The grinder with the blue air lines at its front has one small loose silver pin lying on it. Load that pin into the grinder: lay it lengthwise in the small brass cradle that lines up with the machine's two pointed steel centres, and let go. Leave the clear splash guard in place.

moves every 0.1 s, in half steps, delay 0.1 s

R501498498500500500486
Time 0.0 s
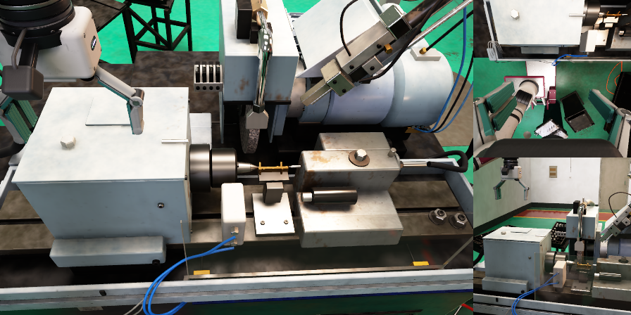C550 R456582325500600499600501506120e413564263

R502502505500506500500
R505508513500514500474
R508516524500522500500
R511520532500528500487
R513526537500534500500
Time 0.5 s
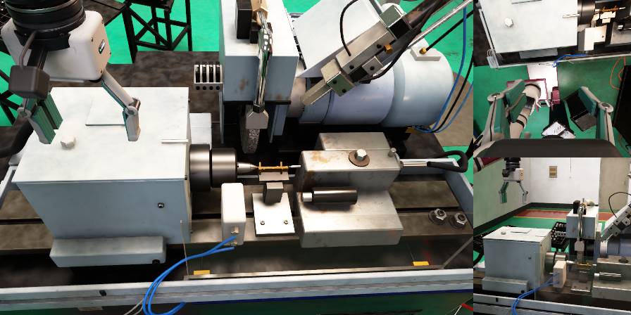C550 R457585329500600499600500494090e413564265

R515532538502538501484
R515534538502540501500
R513532537500538500484
R512532539501538498500
R513534537501538498484
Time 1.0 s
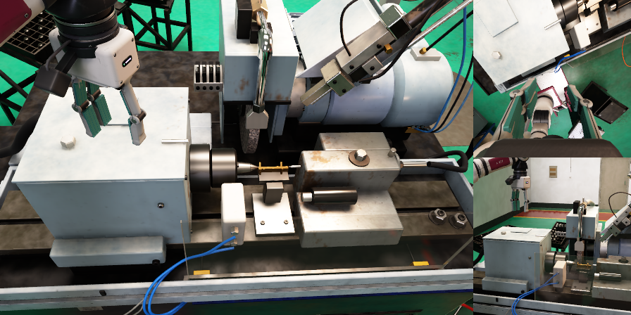C550 R461594340499600499591500459053e416565271

R514534536502538501500
R513536537502538501484
R513536537501538498500
R513536537501538498500
R512534535502538501500
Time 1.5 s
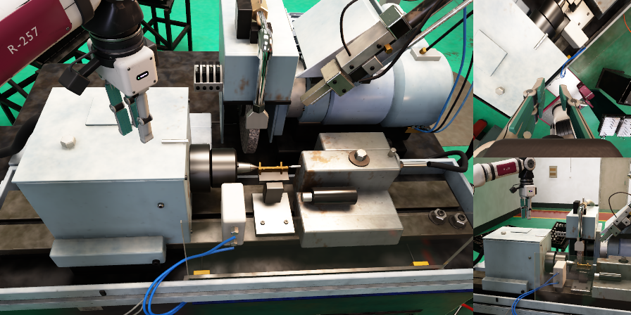C550 R465605351500600499570500429026e419566278

R512536535502538501500
R513536537500538500500
R513534537500538500500
R513532537503538499500
R513534537503538499500
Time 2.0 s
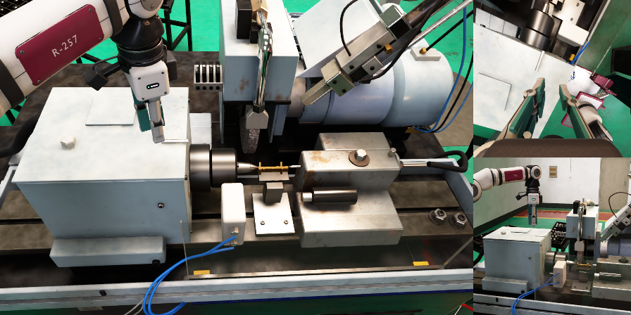C550 R468615361499600499540500408026e422568287

R512532535500536500500
R511526532500532500500
R509520527501526498500
R507514519503520499500
R505508513502512501500
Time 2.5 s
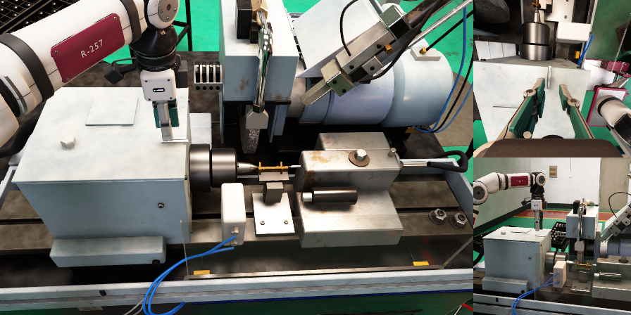C550 R471623370500600500511500401026e424571296

R504504511500506500500
R503502508
hold
hold
R499498497
hold
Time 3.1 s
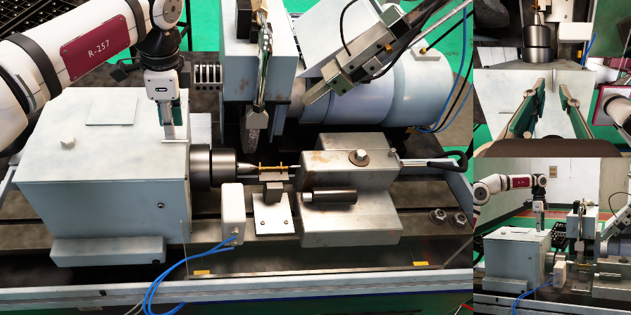C550 R472625372500600500507500400026e425573298

R499498497500500500496
R502502496
R502506496500500500493
R502508496
R500508496500500500496
R502508496
